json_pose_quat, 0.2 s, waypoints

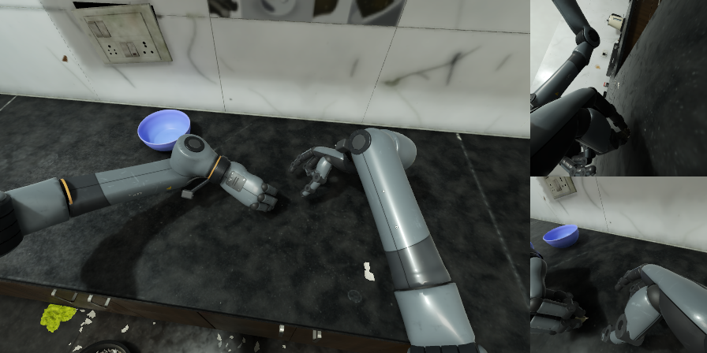R 606 -167 54, -36 57 -74, 93 30 -22, 44, tips 17 7 124, 28 90 125, 6 44 75, -13 40 67. L 554 -95 21, 30 -56 -77, 62 73 -29, 0, tips 16 -37 123, 24 -53 125, 6 -44 70, -13 -40 62. Camera 211 -139 584, 60 9 -80, 14 -99 -1
{"right": {"position": [0.606, -0.167, 0.054], "rotation": [0.340, -0.579, -0.731, -0.119], "gripper": 0.044, "thumb": [0.017, 0.007, 0.124], "index": [0.028, 0.090, 0.125], "middle": [0.006, 0.044, 0.075], "ring": [-0.013, 0.040, 0.067]}, "left": {"position": [0.554, -0.095, 0.021], "rotation": [0.240, 0.284, 0.897, -0.237], "gripper": 0.000, "thumb": [0.016, -0.037, 0.123], "index": [0.024, -0.053, 0.125], "middle": [0.006, -0.044, 0.070], "ring": [-0.013, -0.040, 0.062]}}

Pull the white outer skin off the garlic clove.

{"right": {"position": [0.603, -0.163, 0.051], "rotation": [0.334, -0.585, -0.729, -0.125], "gripper": 0.026, "thumb": [0.017, 0.020, 0.124], "index": [0.027, 0.079, 0.125], "ring": [-0.013, 0.040, 0.068]}, "left": {"thumb": [0.017, -0.041, 0.122], "index": [0.024, -0.049, 0.124]}}
